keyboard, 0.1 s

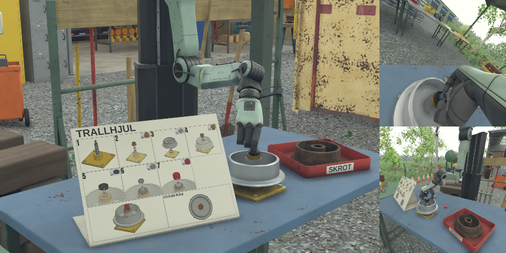R 196 489 1558, -2 100 -3, -14 -3 -99, 12, tips 22 34 128, 24 78 131, 8 52 87, -13 49 77. Base. Camera 614, 0 25 97, 100 0 0

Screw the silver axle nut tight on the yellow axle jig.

> s1 q6
